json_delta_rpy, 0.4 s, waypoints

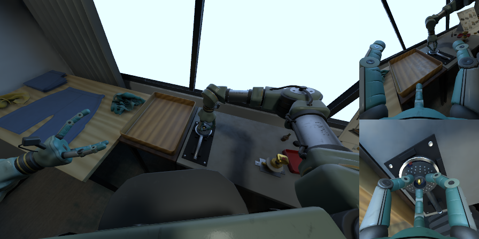R 523 -190 52, 0 0 -100, -99 -12 0, 29, tips 0 -21 146, 21 12 147, -19 11 146. L 360 253 273, 54 -84 -7, -80 -54 28, 142, tips 0 82 147, 71 -41 147, -71 -41 147. Base. Camera 103 -6 616, 66 -6 -75, -9 -100 0

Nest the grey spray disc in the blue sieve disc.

{"right": {"position": {"x": 0.2, "y": 0.9, "z": -2.0}, "rotation": {"roll": -0.1, "pitch": -0.3, "yaw": -1.7}, "grip": 0.10, "thumb": {"thumb_x": 0.0, "thumb_y": 18.0, "thumb_z": -8.0}, "index": {"index_x": -25.3, "index_y": -13.6, "index_z": -14.5}, "middle": {"middle_x": 23.0, "middle_y": -12.0, "middle_z": -13.0}}, "left": {"position": {"x": -0.1, "y": -0.1, "z": 0.1}, "rotation": {"roll": 0.0, "pitch": -0.1, "yaw": 0.0}}}
